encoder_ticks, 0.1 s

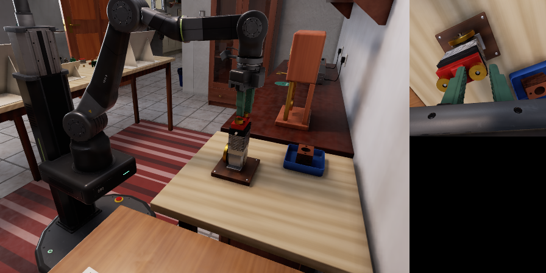R joints -18 37 48 0 95 -149, 637 121 192, 0 0 -100, 22 98 0, 31. Torso joints 258. Base. Camera 871 -540 448, -43 78 -45, 87 49 2
1840,2472,2594,2046,3124,353,31,258,0,0,2048

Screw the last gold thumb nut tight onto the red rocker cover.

1840,2473,2594,2046,3124,352,0,258,0,0,2048
